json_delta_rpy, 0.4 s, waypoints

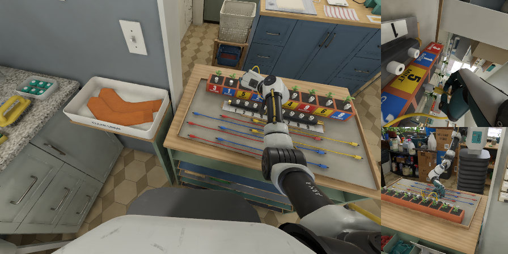R 729 -255 136, 89 -21 -40, 25 97 5, 0, tips 17 36 106, 19 55 108, 7 44 65, -10 41 58, -21 40 52. Base. Head 3 57. Camera 57 4 687, 55 3 -84, 6 -100 0

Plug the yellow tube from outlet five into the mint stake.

{"arm": {"position": {"x": -3.5, "y": -1.4, "z": -14.9}, "rotation": {"roll": -0.2, "pitch": 1.4, "yaw": 0.2}, "thumb": {"thumb_x": 3.0, "thumb_y": 15.0, "thumb_z": -9.0}, "index": {"index_x": 2.1, "index_y": -15.1, "index_z": -9.0}, "middle": {"middle_x": 0.0, "middle_y": 1.0, "middle_z": -3.0}, "ring": {"ring_x": 0.0, "ring_y": 1.0, "ring_z": -2.0}, "little": {"little_x": 0.2, "little_y": 0.7, "little_z": -0.7}}, "base": {"forward": -0.1, "left": 0.0, "turn_left": 0.0}}
